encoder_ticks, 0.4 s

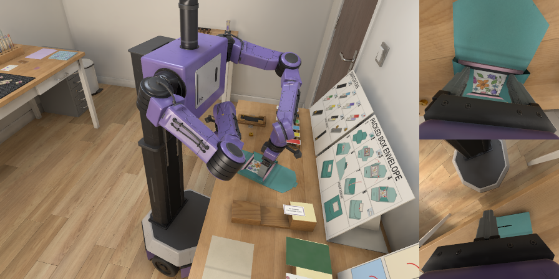R joints 69 14 71 128 27 102 -86, 196 14 33, 0 0 -100, 12 99 0, 0. L joints 83 20 70 97 64 86 45, 397 25 24, -16 2 -99, -11 -99 0, 84. Torso joints 784. Base. Camera 541 -828 813, -34 71 -62, 89 45 3
2832,2206,2854,3502,2358,3210,1072,0,2989,2281,2848,3153,2782,3021,2564,84,784,0,0,2048

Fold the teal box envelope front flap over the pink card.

2812,2201,2827,3480,2337,3184,1081,4,2982,2283,2846,3149,2785,3015,2556,84,784,0,0,2048
